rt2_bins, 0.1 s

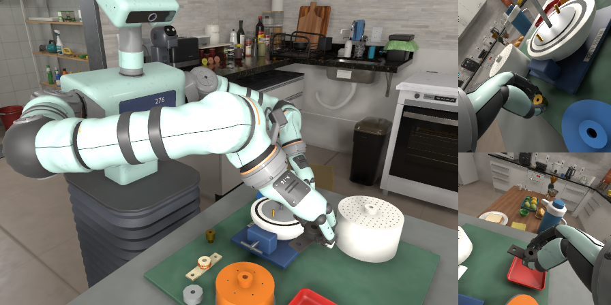R 682 -147 197, -1 47 -88, 98 -18 -10, 18, tips 13 23 104, 20 52 106, 5 53 105. L 502 161 34, 0 0 -100, -94 34 0, 13, tips 13 -25 104, 20 -52 105, 5 -50 105. Base. Camera 848 -534 491, -59 70 -40, 76 65 0

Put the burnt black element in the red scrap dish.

0 133 123 112 128 128 128 246 128 128 128 128 128 128 128 128 128 128 128 128 128 128 128 253 128 128 128 128 128 128 128 128 128 128 128 128
